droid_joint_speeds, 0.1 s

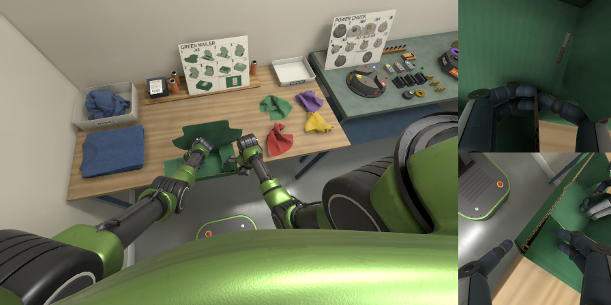R joints -9 -3 85 0 -103 -43, 409 -109 863, 12 45 -88, 65 63 41, 70, tips 0 -44 145, 12 43 145, -12 44 145. L joints -26 24 37 -37 -84 -43, 509 96 797, 9 3 -99, -13 99 2, 0, tips 0 9 123, 12 -6 124, -12 -4 126. Torso joints 803. Base. Camera 85 -12 1787, 41 -9 -91, -21 -98 0

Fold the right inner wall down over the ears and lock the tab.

[0.07, 0.13, -0.23, -0.07, 0.38, -0.61, 0.46, 0.000, 0.000, 0.000, 0.000, 0.000, 0.000, 0.000, 0.000, 0.000, 0.00, 0.00, -0.01, 0.00, 0.00, 0.00, 1.00, 0.000, 0.000, 0.000, 0.000, 0.000, 0.000, 0.000, 0.000, 0.000, 0.000, 0.000, 0.000, 0.00]
